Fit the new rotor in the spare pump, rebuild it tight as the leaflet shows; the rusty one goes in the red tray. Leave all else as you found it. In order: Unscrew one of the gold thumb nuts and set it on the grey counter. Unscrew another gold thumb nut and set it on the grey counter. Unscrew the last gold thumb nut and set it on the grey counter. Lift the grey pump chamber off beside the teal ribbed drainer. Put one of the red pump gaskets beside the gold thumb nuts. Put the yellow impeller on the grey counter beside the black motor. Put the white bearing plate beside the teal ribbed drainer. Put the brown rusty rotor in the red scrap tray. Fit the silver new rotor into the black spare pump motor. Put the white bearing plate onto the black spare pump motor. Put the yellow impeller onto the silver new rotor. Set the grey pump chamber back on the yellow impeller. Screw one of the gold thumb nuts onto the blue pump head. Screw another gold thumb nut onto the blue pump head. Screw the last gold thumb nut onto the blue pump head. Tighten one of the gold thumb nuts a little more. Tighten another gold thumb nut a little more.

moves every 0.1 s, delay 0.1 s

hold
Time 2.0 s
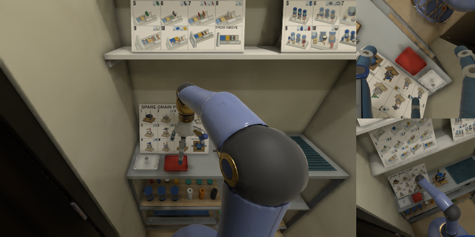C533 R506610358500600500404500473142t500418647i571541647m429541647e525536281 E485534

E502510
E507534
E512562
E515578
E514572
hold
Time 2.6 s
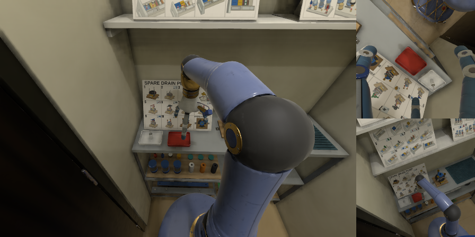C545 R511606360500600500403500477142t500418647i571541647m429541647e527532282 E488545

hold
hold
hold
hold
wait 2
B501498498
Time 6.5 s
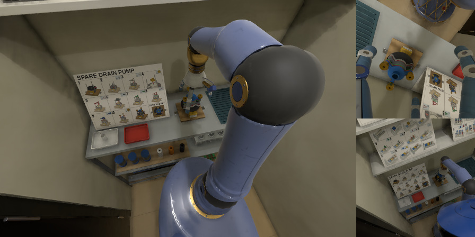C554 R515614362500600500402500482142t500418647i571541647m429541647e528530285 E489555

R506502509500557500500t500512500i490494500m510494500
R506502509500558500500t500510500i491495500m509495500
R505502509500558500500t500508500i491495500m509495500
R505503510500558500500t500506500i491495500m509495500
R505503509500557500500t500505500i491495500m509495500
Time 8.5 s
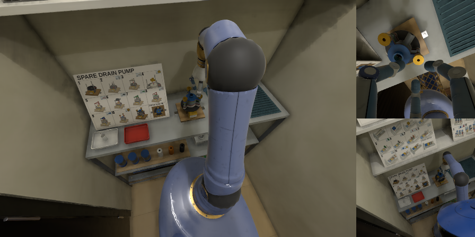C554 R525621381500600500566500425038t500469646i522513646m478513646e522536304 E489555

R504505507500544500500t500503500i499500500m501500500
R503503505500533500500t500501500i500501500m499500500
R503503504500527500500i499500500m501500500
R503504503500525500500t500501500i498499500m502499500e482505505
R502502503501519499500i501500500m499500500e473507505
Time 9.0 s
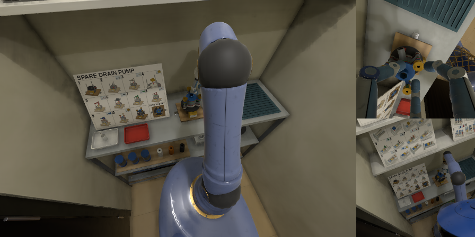C554 R527624384500600499504499400037t500471646i522513646m478513646e519538308 E489555

R499500502501509499500i499499500m502499500
Rt500502499i499499499m502499499
R501499500t500500501i501500500m500501500
Rt500502500i499499500m501499500
R499503497t500501500
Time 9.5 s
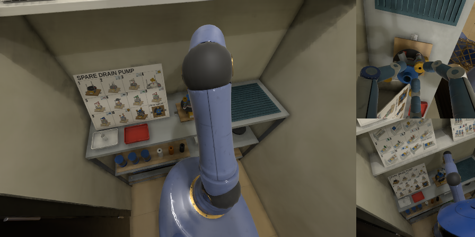C554 R527624385500600500491500400034t500472646i521512646m480512646e512540309 E489555

R499509492t500502500i501501501m498501501
R498513491
R499516494
R500514498i501501500
hold
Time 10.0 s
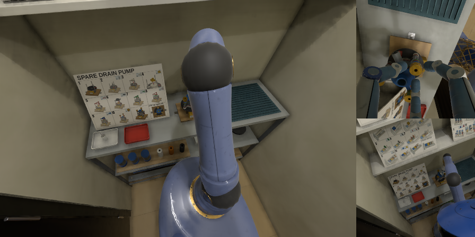C554 R527630382500600500491500400035t500474647i522513647m478513647e512540307 E489555

R500501500
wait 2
Rt500506500i495497500m505497500
Rt500510500i491495500
Rt500505500i496497500
Rt500505500i495497500m505497500
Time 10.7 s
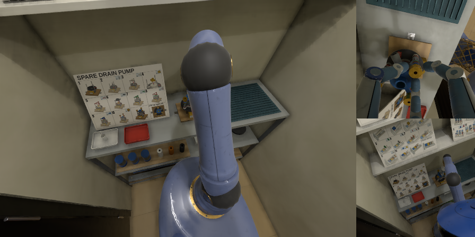C554 R527631382500600500491500400027t500479647i519511647m481511647e512540308 E489555

Rt500503499i497498499m503498499
Rt500508497i490494496m508495496
Rt500512494i485491491m513492492
Rt500510495i488492493m510494494
R500500500500488500500
R500500500500466500500t500509496
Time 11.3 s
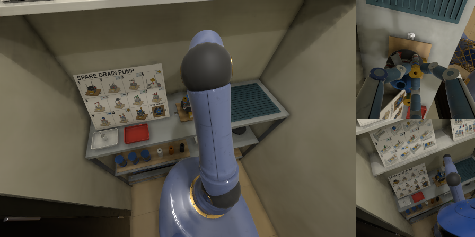C554 R527631382500600500492500400020t500482646i515510646m485509646e512540308 E489555

R500499500499450500500
R500500500499444500500i489491494m510494495
R500500500499443500500t500511495i487490493m512493494
R499500500500443500500t500512495i486489492m514492493
R500500500500443500500t500513494i485489491m514492492
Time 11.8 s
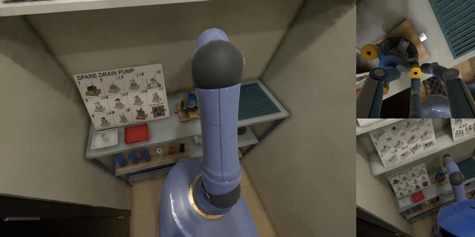C554 R527631382500600500574500433019t500482646i515510646m485509646e516539308 E489555

R500500500499444500500i485488491
R500500500499443500500
R500500500499443501500
R500500499499443501500
R500500500499443500500
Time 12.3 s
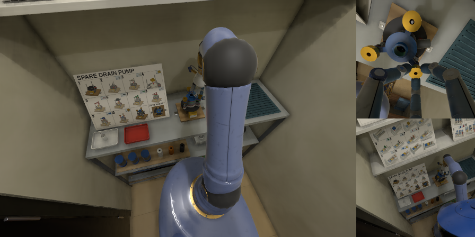C554 R527631382500600500596500528019t500483646i515510646m485509646e521538308 E489555

R499500500500443500500
R500500500500443500500
R500501500499444500500
R500501500499444500500
R500500500499443500500
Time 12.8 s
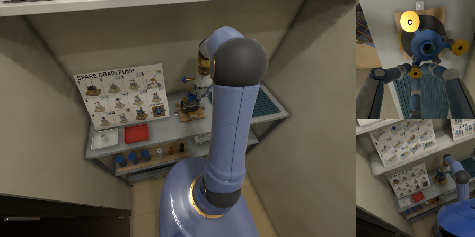C554 R527631382500600500526500597019t500483646i515510646m485509646e525537308 E489555

R500500499500443500500
R499501500500443500500
R500501500499442500500
R500501500499444500500i486487491
R500501500500443500500
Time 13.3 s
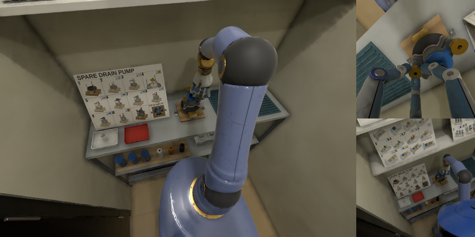C554 R527631382500600500430500572019t500483646i515510646m485509646e529537308 E489555

R500501499500443500500
R500501500500443500500
R500501500499443500500
R500501500499443500500
R500501500500443500500e504501500
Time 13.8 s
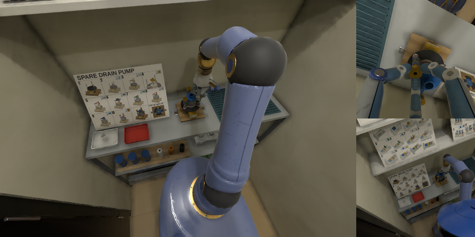C554 R527631382500600500402500478019t500483646i515509646m485509646e533538308 E489555

R500501500500444501500i486488491m513492493
R499501500500443501500
R500501500500443500500
R500501500500450500500
R500501500500463500500
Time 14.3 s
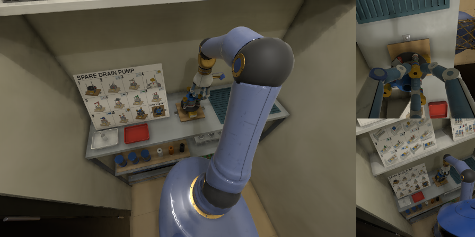C554 R527631382500600500467500405019t500482646i515509646m485509645e536538308 E489555

R499501500500473500500
R499502500500477501500e512502501
R499502500500477501500i486488491m512492494e531507504
R500501500500483501500e534508504
hold
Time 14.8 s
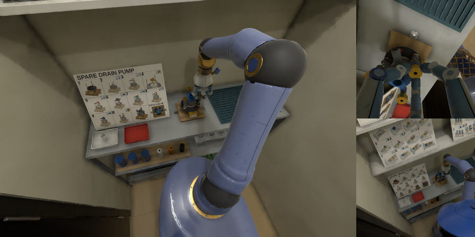C554 R527631382500600500515500401019t500482646i516509646m486509645e543539309 E489555

R499501500
R499501500500500500500
Rm511492494
Rt500506497i493494496m505496497
R500500500t500499500i500500501m501500500e506502501
R500500501500515500500i501500500m499501500e506502502
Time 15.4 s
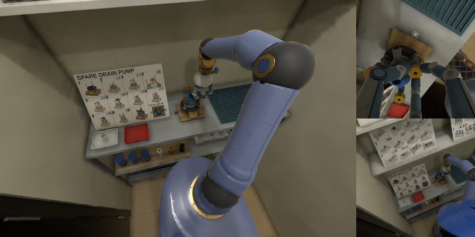C554 R527631382500600500519500402019t500482646i516509646m485509646e548540309 E489555

R500500501500537500500t500499500i501501500m499501500
R500500500500552500500t500498500i502501500m498500500
R500500500500556500500t500497500i503502500m497500500
R500500500499557500500t500496500m497501500
R500500500499557500500
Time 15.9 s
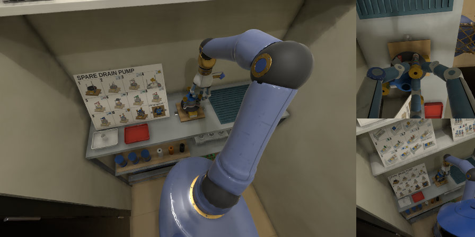C554 R527631382500600500456500410025t500479647i518510647m483510646e546540309 E489555

R500500500500556500500i502501500m498501500
R500500500500557500500m498501500
R500500500500558500500i501501500
R500500500500556500500
R500500500500557500500
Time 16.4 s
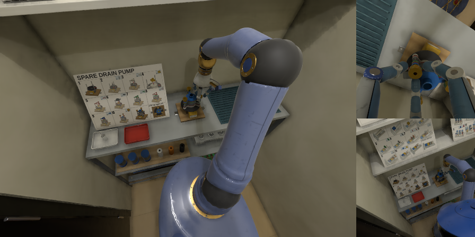C554 R527631382500600500400500491032t500476647i521512647m480512646e540538309 E489555

R500499500500557500500
R500499500499557500500
R501500500499557500500
R500500500500558500500
R500500500500557499500
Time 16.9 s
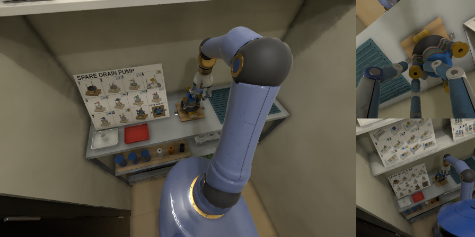C554 R527631382500600500440500580032t500476647i521512647m479512646e535538308 E489555

R500500500500557500500
R501500500500557500500
R500500500500557500500
R500499500500557500500
R500500500500556500500
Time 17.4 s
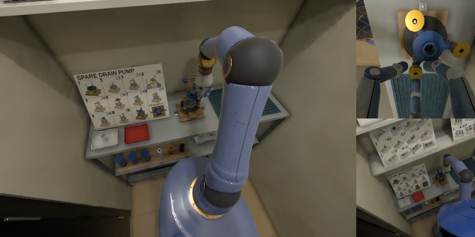C554 R527631382500600500538500592032t500476647i521512647m479512646e531538308 E489555

R500500500500557499500
R500500500500557499500
R500499500501557500500
R500499499501556500500
R500500499500556500500
